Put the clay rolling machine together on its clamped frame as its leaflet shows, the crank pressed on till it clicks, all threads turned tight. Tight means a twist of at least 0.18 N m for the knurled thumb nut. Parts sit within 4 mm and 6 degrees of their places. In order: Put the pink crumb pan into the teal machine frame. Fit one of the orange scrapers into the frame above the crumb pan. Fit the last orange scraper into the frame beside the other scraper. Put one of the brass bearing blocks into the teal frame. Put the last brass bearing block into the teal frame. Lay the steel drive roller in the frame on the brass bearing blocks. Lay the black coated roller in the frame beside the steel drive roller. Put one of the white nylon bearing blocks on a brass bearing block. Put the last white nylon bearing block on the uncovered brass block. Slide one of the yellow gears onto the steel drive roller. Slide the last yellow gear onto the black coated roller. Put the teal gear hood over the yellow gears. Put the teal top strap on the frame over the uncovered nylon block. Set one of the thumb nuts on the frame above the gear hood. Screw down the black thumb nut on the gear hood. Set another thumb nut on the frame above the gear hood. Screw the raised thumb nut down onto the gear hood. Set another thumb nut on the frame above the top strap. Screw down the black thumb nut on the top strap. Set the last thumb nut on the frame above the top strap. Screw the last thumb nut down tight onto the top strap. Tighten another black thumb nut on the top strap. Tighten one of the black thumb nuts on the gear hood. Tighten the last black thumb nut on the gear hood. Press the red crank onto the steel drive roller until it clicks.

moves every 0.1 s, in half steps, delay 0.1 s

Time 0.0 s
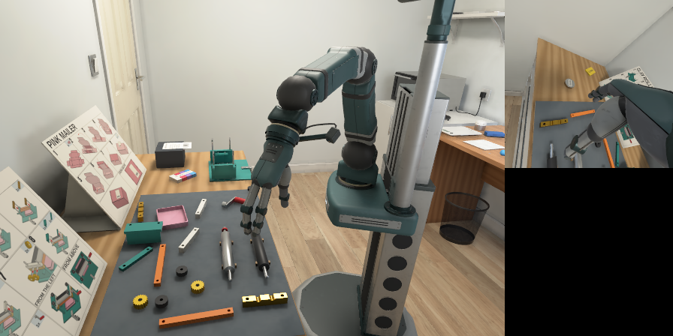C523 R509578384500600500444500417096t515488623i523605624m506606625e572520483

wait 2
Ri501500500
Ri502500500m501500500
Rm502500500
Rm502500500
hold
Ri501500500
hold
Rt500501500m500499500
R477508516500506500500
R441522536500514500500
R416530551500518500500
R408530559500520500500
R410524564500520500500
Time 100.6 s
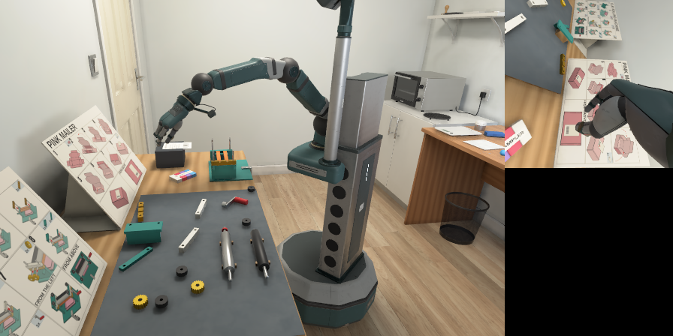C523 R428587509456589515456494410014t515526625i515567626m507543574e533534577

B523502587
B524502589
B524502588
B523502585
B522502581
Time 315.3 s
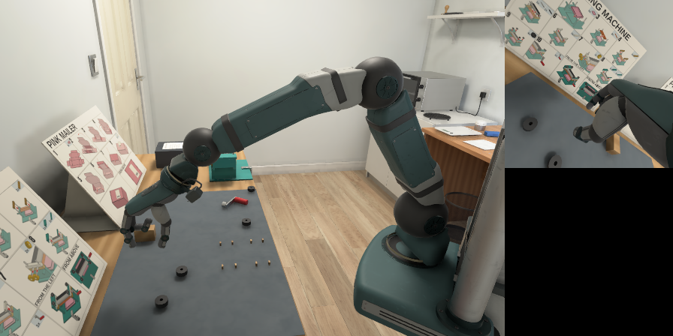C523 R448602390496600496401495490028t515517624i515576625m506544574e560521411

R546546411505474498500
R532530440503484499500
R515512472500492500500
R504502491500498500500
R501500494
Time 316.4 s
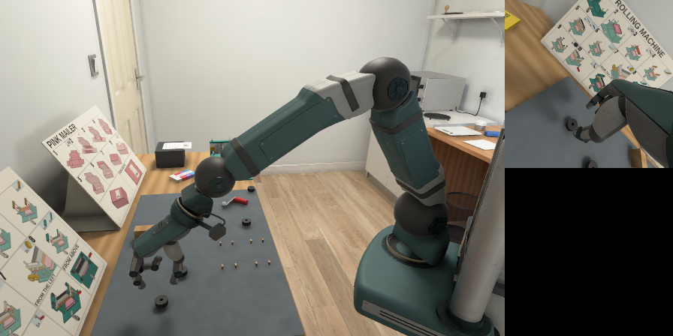C523 R456612375496600499403496475028t515517624i515576625m506544574e561521406

R502536501
R502528501
R500526500
R500516500
hold
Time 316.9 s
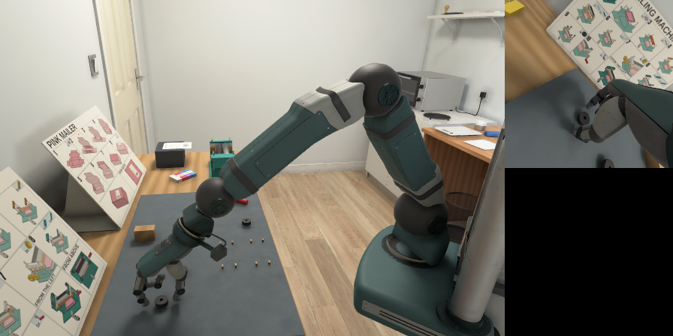C523 R456622374497600500403497474028t515517624i515576625m506544574e557523405

hold
Rt500506500i500494500
Rt500512500i500488500
Rt500512500i500488500
Rt500511500i500488500
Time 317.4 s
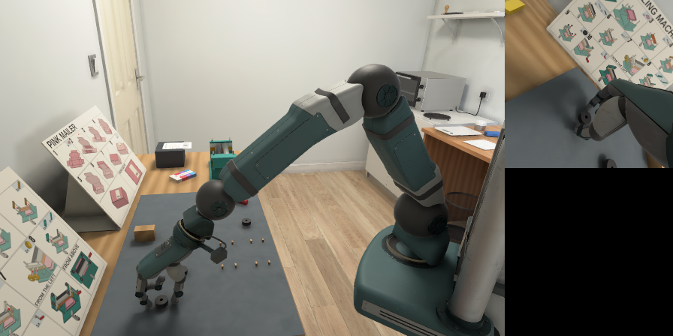C523 R456622374497600500403497474014t515526624i515567626m506544574e557523405

Rt500501499i500497499
Rt501506498i501493498m500500499
Rt501512496i502488496m500500497
Rt501515496i502486496
Rt501515496i502486496m500500497
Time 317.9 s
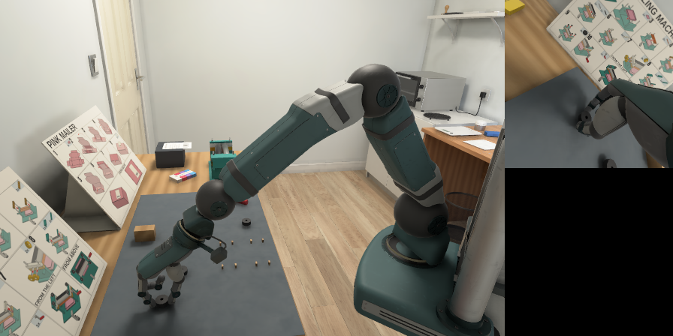C523 R456622374497600500403497474010t515528624i515563625m507544572e557523405

Rm500500497
Rt501513497i502489497m500500497
Rt501508498i501493498m500500497
Rt501506499i501495499m500500497
R500496500m500500497
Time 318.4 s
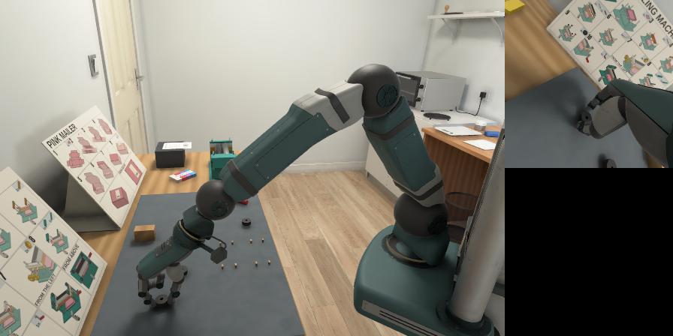C523 R456622374497600500403497474010t515529624i515564625m507544568e557523405

R500474500i501494498m500500497
R500448500m500500497
R500434500
R500430500
R500422500
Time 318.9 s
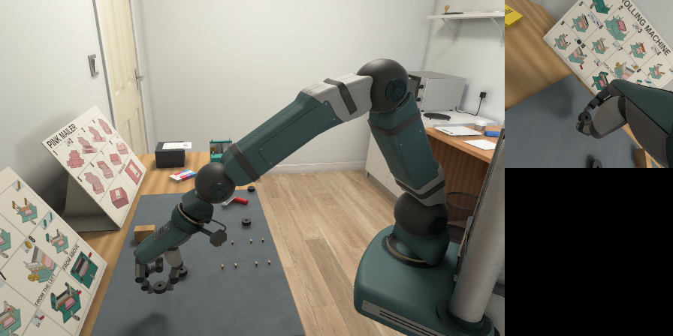C523 R456610374497600499403497474011t515528624i516564625m507544564e562520406

R500412500
R500406500
R500410500
R500438500
R500472500
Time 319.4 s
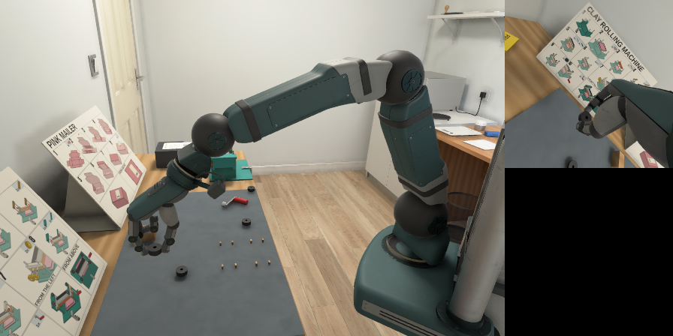C523 R456589374497600499403497474011t515528624i516564625m507544563e567517408

R500492500
hold
hold
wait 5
R502500501
hold
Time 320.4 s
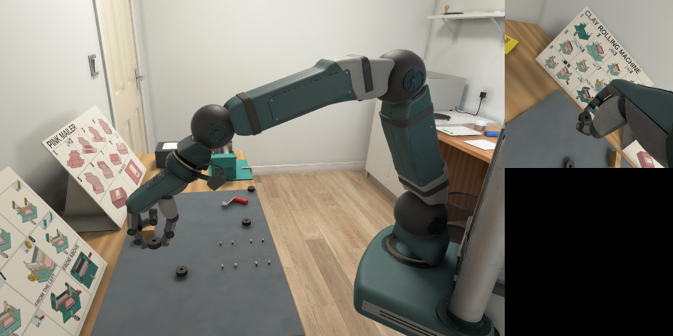C523 R456587374497600499403497474011t515528624i516564625m507544563e568517408

hold
hold
R485500542500508500500
R470500583500516500500
R463500602500520500500
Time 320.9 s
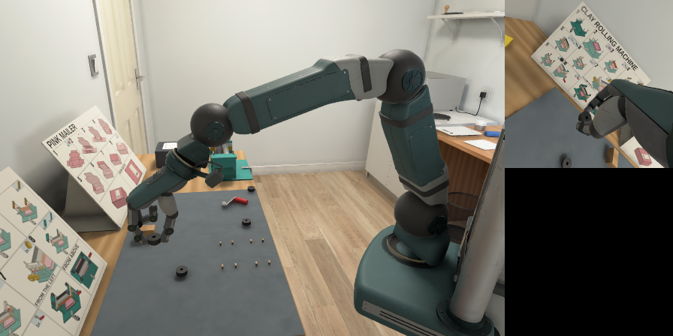C523 R454587380497600500403497478011t515528624i516564625m507544563e568517409

R463500602500520500500t501508498i500492498
R465500603500520500500t502510498i501491498
R466500606500520500500t501512497i501489497m500501499
R472500608500518500500t501513497i502488497
R478498609502518501500t501514496i502486496
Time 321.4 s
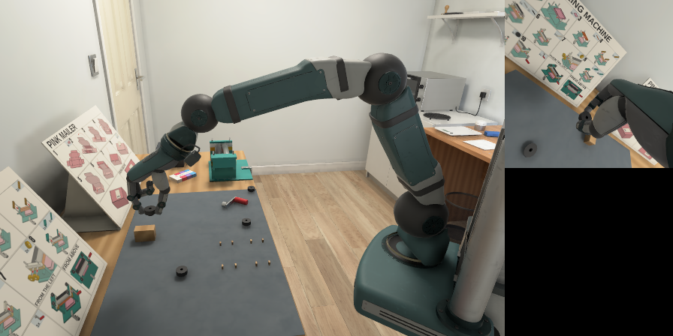C523 R444587409498600500400498498010t516529624i515564625m507545563e562520416

R484498610500518500500i502485496
R489500609500520500500t501515495i503484495
R490500610500518500500
R492500611500518500500
R495498610500518500500
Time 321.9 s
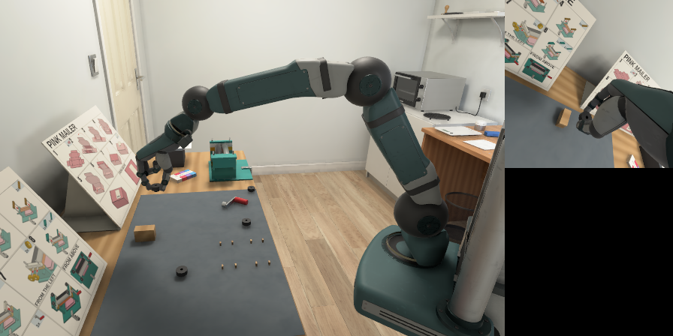C523 R441587437498600500401498515009t516530624i516563625m507545562e558522423

R501500611500518500500
R506500611500518500500
R510498611502518501500
R517500610500518500500
R520500609500518500500t501512497i501487496
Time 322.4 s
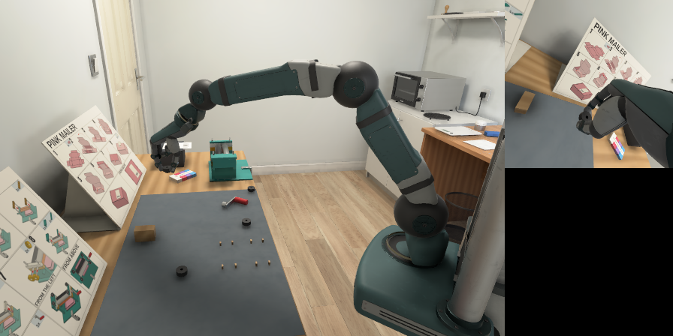C523 R442587463498600501405498530009t516530624i516563625m507545562e556524430

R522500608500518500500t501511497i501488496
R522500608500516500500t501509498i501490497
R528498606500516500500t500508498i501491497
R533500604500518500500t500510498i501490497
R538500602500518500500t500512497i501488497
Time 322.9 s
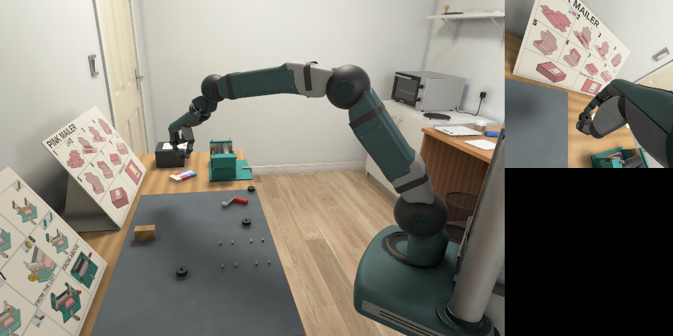C523 R448587490499600501411499546010t516529624i515563625m507545562e555527439

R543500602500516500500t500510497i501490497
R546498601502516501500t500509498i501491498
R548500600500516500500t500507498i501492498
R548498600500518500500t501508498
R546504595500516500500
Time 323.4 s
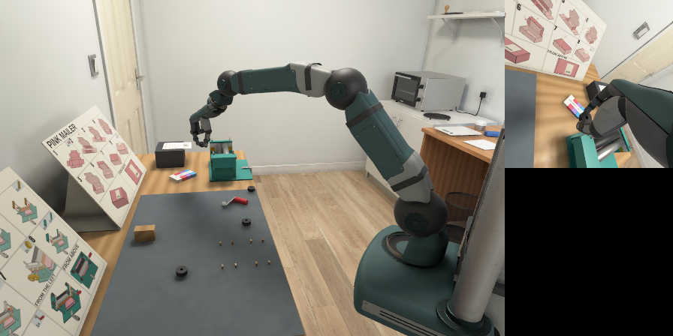C523 R459586516499600501419499559010t515529624i515563625m507545562e556530448

R534524569500512500500
R521542541m500500501
R509540518500502500500t500507498i501493498
R505520509
hold
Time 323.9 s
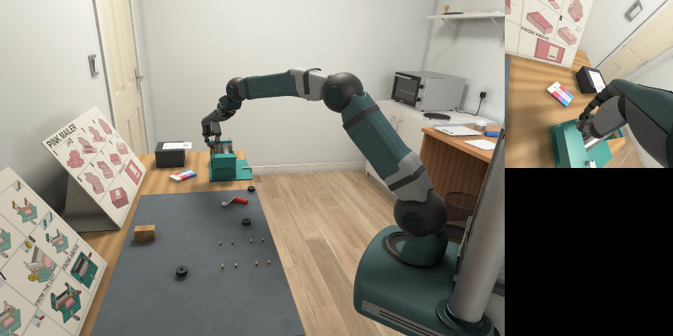C523 R465593529499600501424499565010t515529624i515563625m507545563e557533454

R500502500
R500502500500500500500
hold
hold
R499504497503496499500
R499508493504494500500
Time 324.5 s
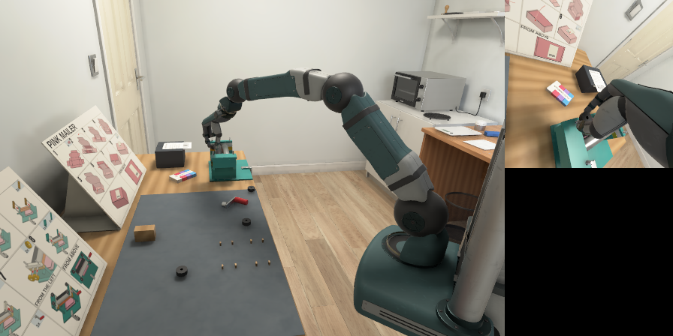C523 R466594529499600501424499565010t515529624i515563625m507545563e557533455

R500512496
R501512498502498501500
R500512500
R500510500
R500506500
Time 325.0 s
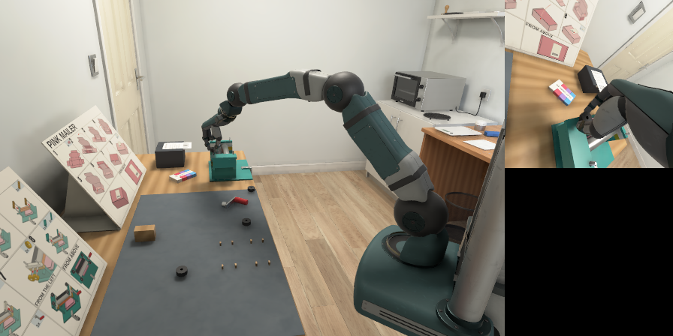C523 R465597528499600503422497563010t515529624i515564625m507545563e557533454

hold
hold
R500500500
hold
hold
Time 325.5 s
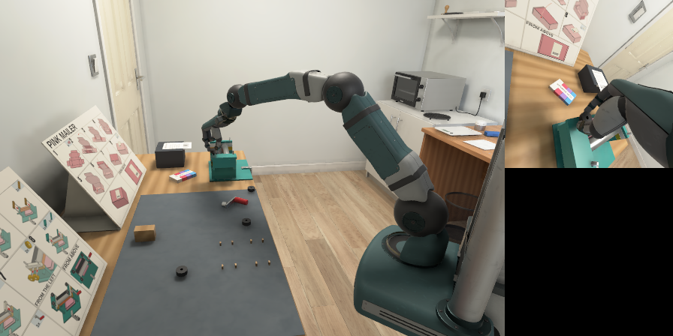C523 R465598528499600503422497563010t515529624i515564625m507545563e557533454

R500504500
R500508500
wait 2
Rt501505499i501494499
R502500501t500502500i500498500
R504500502498502499500t500499500i500501500
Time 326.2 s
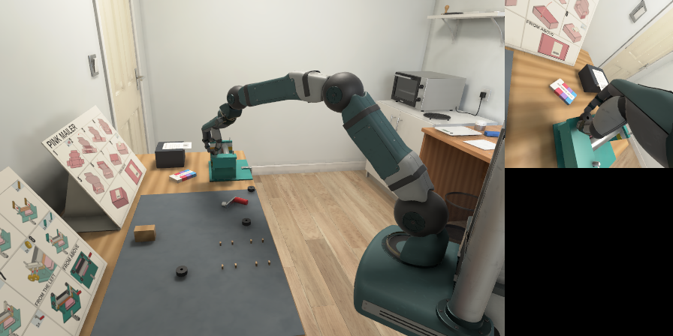C523 R465599528499600503422497563010t515529624i515563625m507545563e557533454

R505500504496506500500t500497500i500503500
R505498504496506500500t500494500i500504500
R503498504t500493500i500506499m500499505
R501500503498502499500t500496500i500506499m500500506
Ri500503500m500500506
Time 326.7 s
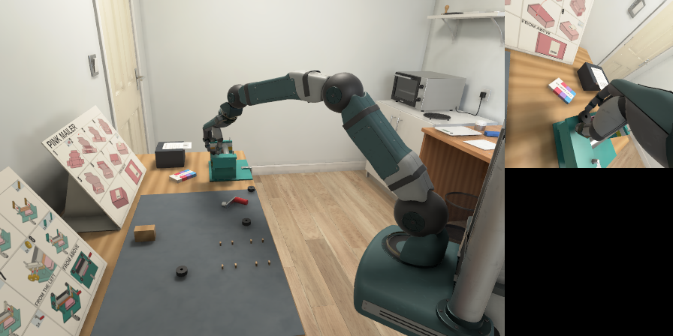C523 R466598529500600501425499566020t515523624i515570625m507544567e556533455

R500500500m499500506
Rm499499505
Ri500499500
hold
Rm500500501
hold
R494500495500498500500t500503500i500496499
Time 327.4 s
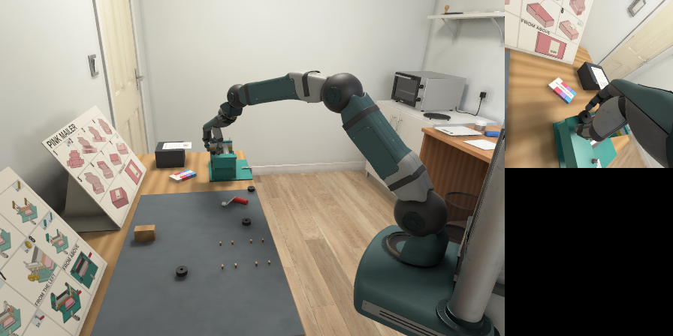C523 R466599529500600500425500566020t515523624i515572625m506544574e556533455

R479500484500494500500t501512498i501486497m500500498
R491500482t501505499i501494499m501500500
R530500492500502500500t501515496i502486496m500500498
R555498506500508500500t499494502i499507502m500500502
R555498519498508499500t499493502
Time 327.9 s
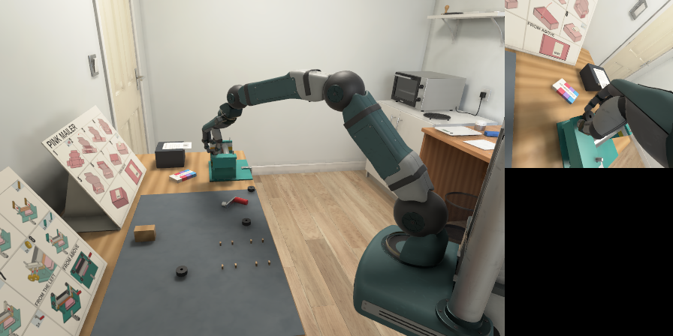C523 R467598526499600501424499565008t516534622i517570625m506544573e557532453

R540502532498508499500
R503502532498504499500i499489499
R463502522499498497500i500494499
R441502512500494500500i500498500
R441500494502492501500
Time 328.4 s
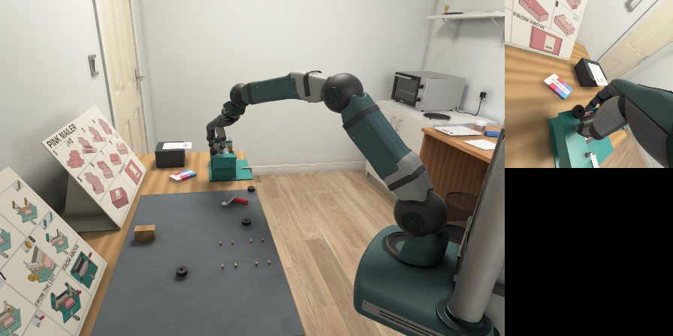C523 R466599533501600500425501567018t514523625i515569625m506543574e555536457

R448498478500492500500i500501500
R470502470t508510500
R502502472501498503500t508516499
R537498478501502503500t504513498
R561496489500506500500t500503499
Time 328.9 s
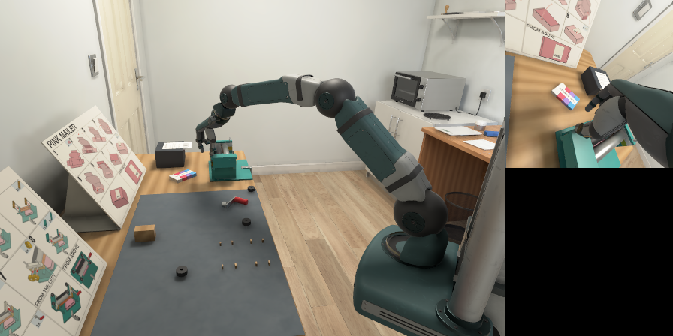C523 R463599526500600500423500564015t517527624i515570625m506543575e555534454

R563500507500508500500t499498500
R552502522500508500500
R532502530499506497500i500490499
R497502530i501487498
R463502522500498500500t499499500i500494499
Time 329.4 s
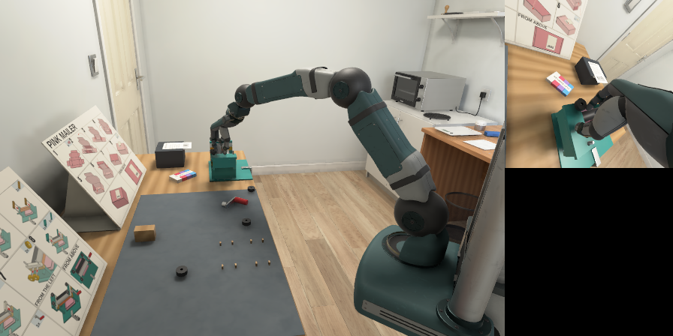C523 R472599531500600500426500568017t516525624i515569625m506543575e559531455

R441500512500496500500i500499500
R440500496500494500500i500502501
R449500481500492500500
R471502469t507510500
R501502470t508516500
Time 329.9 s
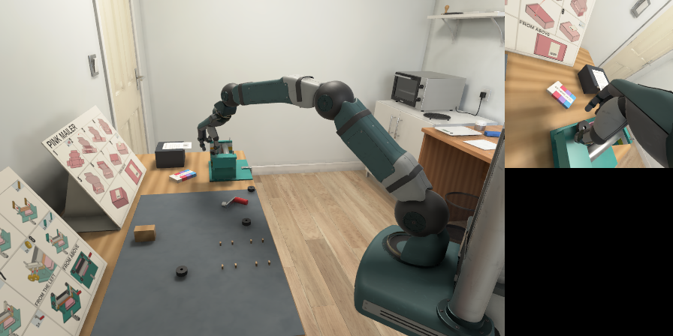C523 R460598530501600500423501564029t511513625i515569626m506543575e552539458

R535500477t505513499
R561498489502504501500t501503500
R563500507500508500500t499499500
R552500522498508499500t498497500
R532502530498506499500i499489499
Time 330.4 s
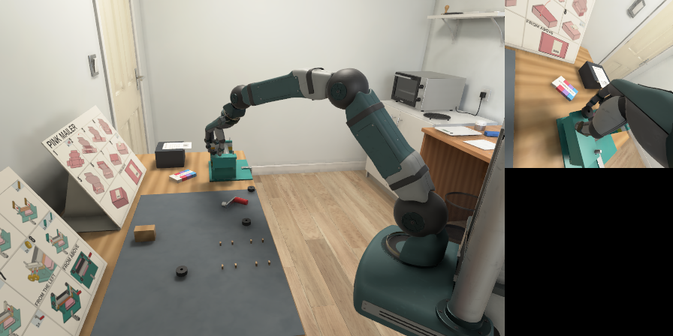C523 R470599527500600501425499566021t516526625i515580627m506543575e559530453

R497500530i500487498
R463502522i500494499
R441502512500496500500i500499500
R440500496500492500500i500502500
R449500481500492500500
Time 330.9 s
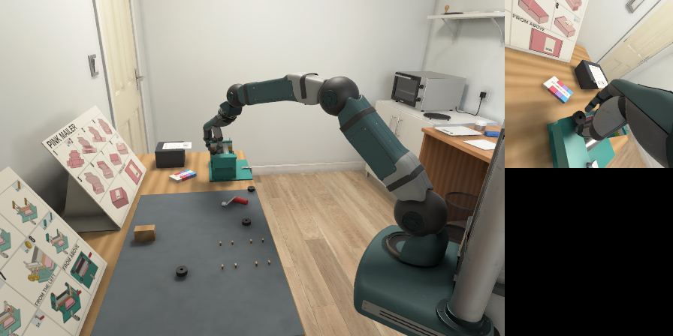C523 R465599533500600500425500566022t511519625i515568625m506543575e555536457

R470500470502494501500t507510500i500501500
R501500470t508516499
R535500477t504513498
R561498489500506500500t501503499
R563500507498508499500t499498500
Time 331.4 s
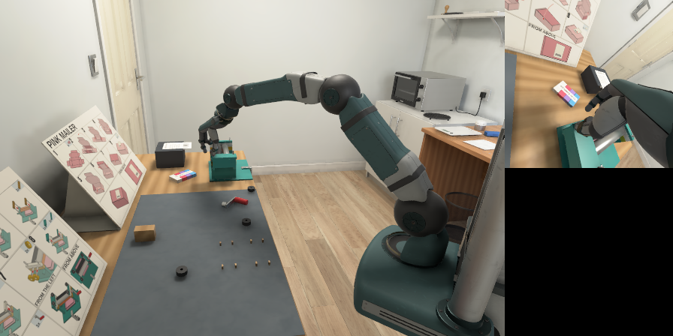C523 R466599526500600501424500565014t517528624i515570626m506544575e557532453

R552500522498508499500t498496501
R530502530498506499500i499489499
R497502530i501487498
R465502523i500494499
R441502512500496500500i500499500
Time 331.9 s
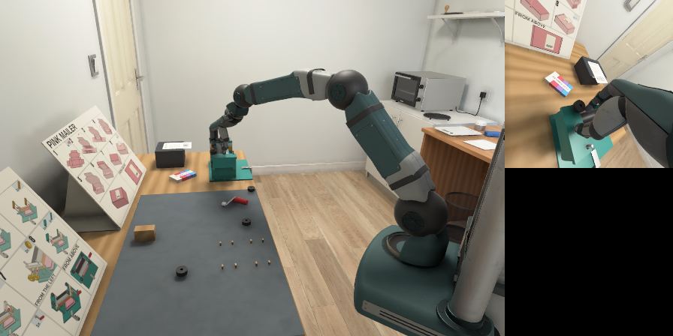C523 R471599532500600500427500568017t515524625i515568625m506543575e559532455

R440500496502492501500i500502501
R449500481502492501500
R471500469500494500500t506510499i500501500
R501502470t508516499
R535500477t505514498
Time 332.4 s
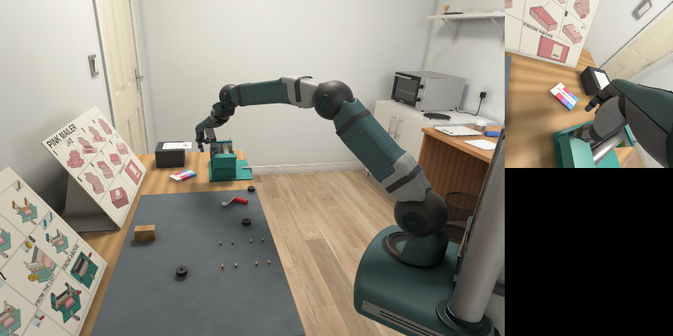C523 R460599528501600500423501564018t515523624i515569626m506543575e553537456

R561498489502506501500t501503500
R564498505500508500500t499499500
R552500522500508500500t498496501
R531502532498508499500i500489499
R497502530498504499500i501487498
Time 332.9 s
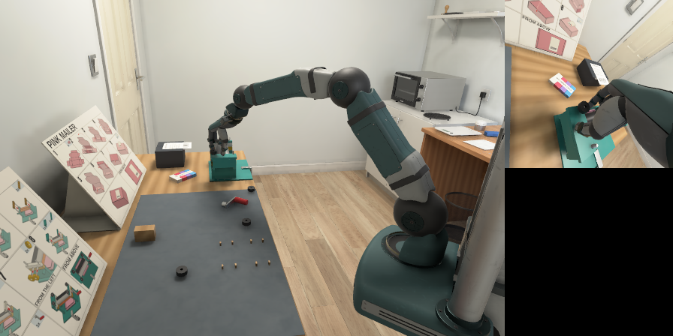C523 R473599530500600500427500568018t516525625i515573626m506543575e560530454

R463502522500498500500i500494499
R441502512500494500500i500499500
R440500496500492500500i500502501
R449500481500492500500
R461500475t507510499
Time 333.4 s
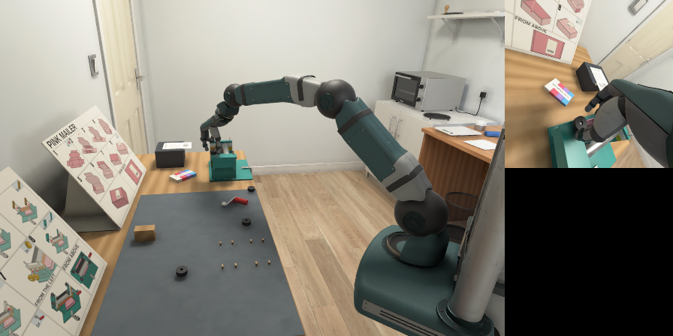C523 R462599532501600500424501565029t509512625i516569626m506543575e553538458

R479500488501498503500t507517499
R495502497t503514498
Rt500504500
R500500500t499498500
R509500495
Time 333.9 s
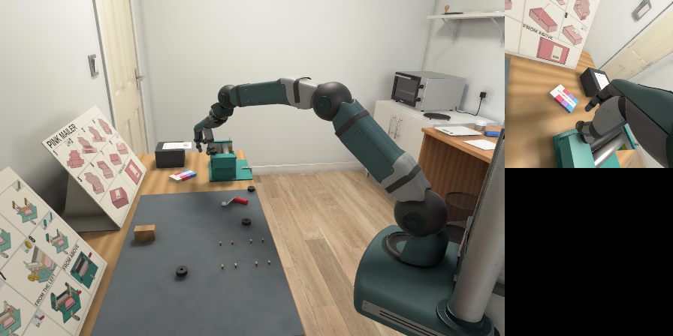C523 R458599529500600500423500564014t516528624i516569626m506543575e551539457

R526500483
R542498480500502500500
R560498490500504500500
R561500506498508499500
R552500520498508499500
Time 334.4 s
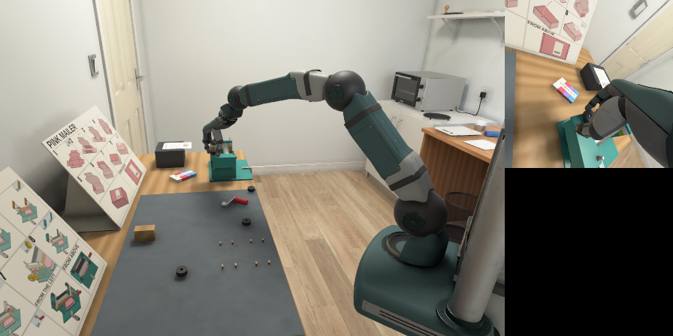C523 R468599526499600501424499565020t516525624i516575627m506543575e557532453

R530502530499506497500i499489498
R497500530i500487498
R462502524500498500500i500494499
R441502512500496500500i500499500
R441500494500494500500i500502500
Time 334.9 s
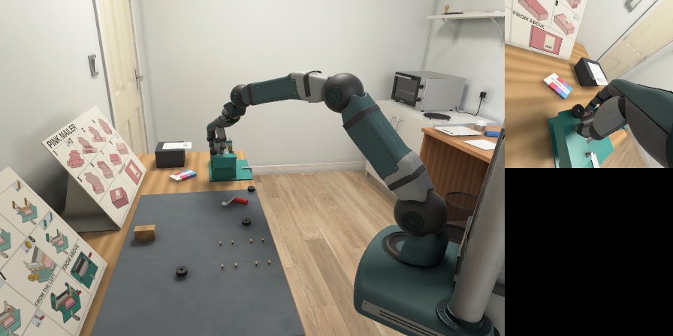C523 R466599533500600500426500567017t514523624i515567625m506543575e555536457

R449500481500492500500
R468500470502494501500t506509499i500501500
R499500469t508515499
R537500478t504513499
R561498489500506500500t501504500
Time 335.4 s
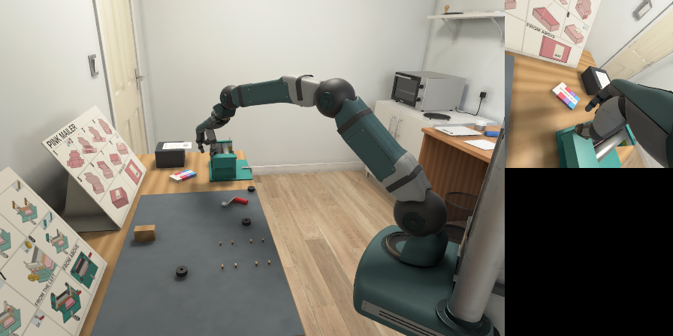C523 R461599527500600500423500564017t516524624i515569625m506544575e553537456

R561500506500508500500t499499500
R552500522500508500500
R532502530498506499500i500490499
R499502530i500487499
R463502522i500494499
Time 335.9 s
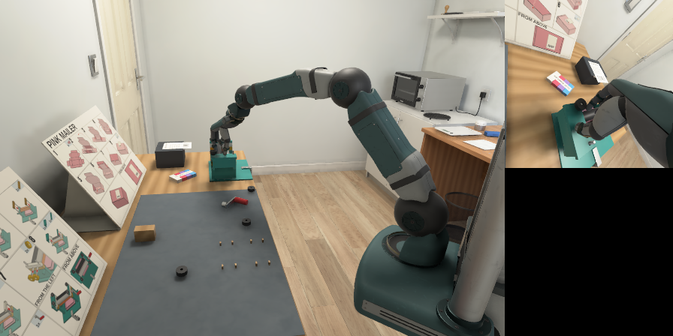C523 R472599531500600500427500568016t516525624i515569625m506543575e559531455

R441502512500496500500i500499500
R440500496500492500500i500502500
R449500481500492500500
R470502470502494501500t506510500
R501502470t507516499
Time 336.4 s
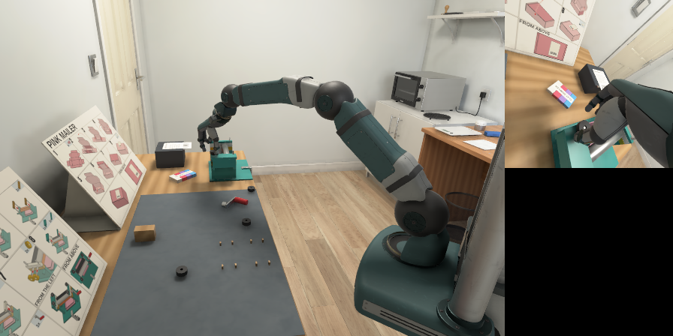C523 R460599530501600500423501564028t512513625i515569625m506544575e552539458

R535500477t504513499
R561496489500506500500t501503500
R563498507500508500500t499498500
R552500522500508500500
R530502530498508499500i500489499
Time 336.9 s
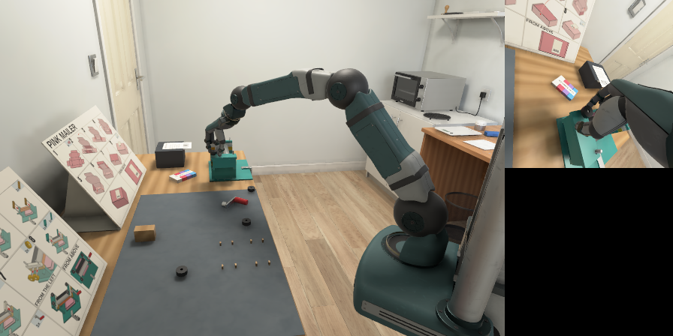C523 R470599527500600501425499566020t516526624i515580626m506544575e559530453

R497502530498504499500i501488499
R462502524501498498500
R441502512500494500500i500499500
R441500494500494500500i500502500
R450500479500492500500
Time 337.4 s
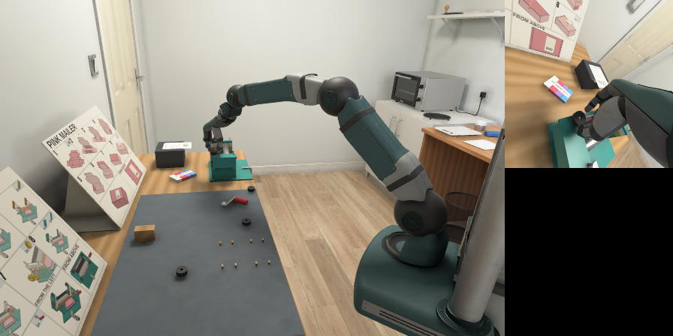C523 R464599532500600500425501566025t509516624i515568625m506543575e553538458

R472500471t507509500
R507500475t508516499
R534500489t503508499i500502500
R535498505500504500500t500501500
R522502515500506500500t499497500
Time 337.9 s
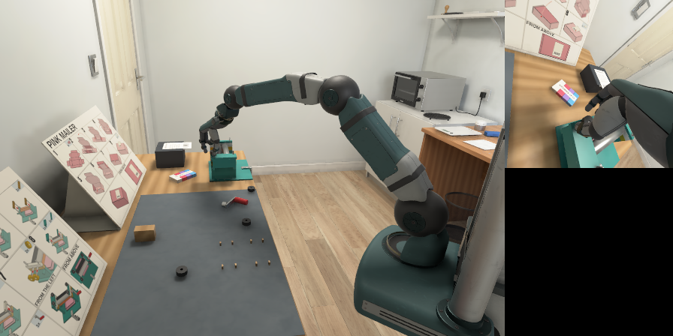C523 R465599528500600500424500565017t517525624i516571625m506544575e555534455

hold
Rt499498500
R500498500500500500500
hold
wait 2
R486500487500496500500t500503500i500498500
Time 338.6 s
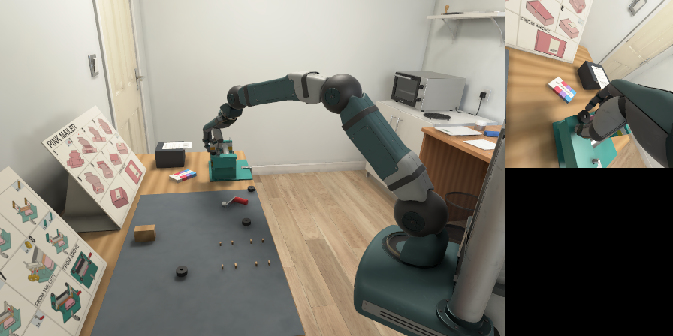C523 R466600530500600500425500566020t515522624i516571625m506544575e556534455

R478500476t501513497i501488497m500500497
R508500482t500506499i500495499m500500499
R547500498500504500500t501516496i502485496m500500497
R556498513500508500500t499494502i499506502m500500502
R547502527498508499500
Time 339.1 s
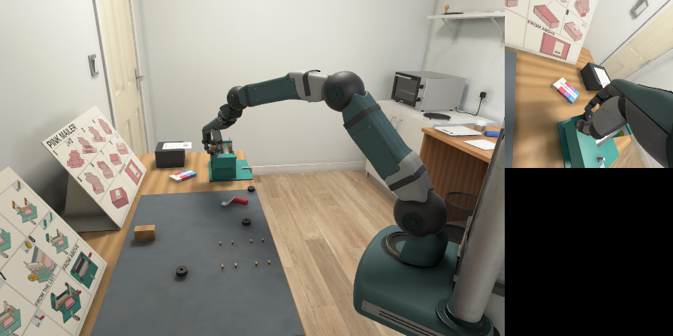C523 R468599527499600501425499566010t516534622i517575626m506544572e559530453

R517502526i499491499m500500502
R478500518t500493501i500493499
R463502505500496500500i499500500
R473502492i499502500
R486498487500496500500i500502500
